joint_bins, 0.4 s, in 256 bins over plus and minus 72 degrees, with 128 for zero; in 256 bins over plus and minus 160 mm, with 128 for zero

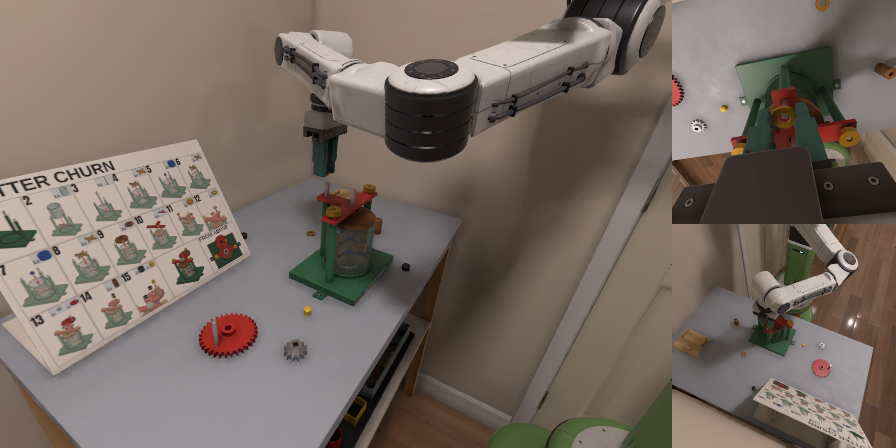R joints -71 73 84 104 -75 -100 -32, 747 132 238, 0 0 -100, 2 -100 0, 24. Torso joints 579. Base. Camera 359 724 472, 45 -76 -46, -84 -53 6

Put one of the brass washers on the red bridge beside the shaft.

126 127 129 130 129 129 128 0 128 128 128 128
